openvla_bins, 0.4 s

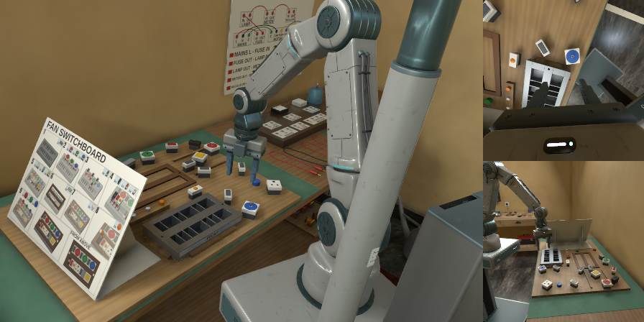R -1 36 1145, -10 87 49, 93 25 -26, 61. Base. Camera 1578, 10 -87 -48

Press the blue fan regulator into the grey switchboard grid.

151 167 165 125 121 126 142 128 128 128
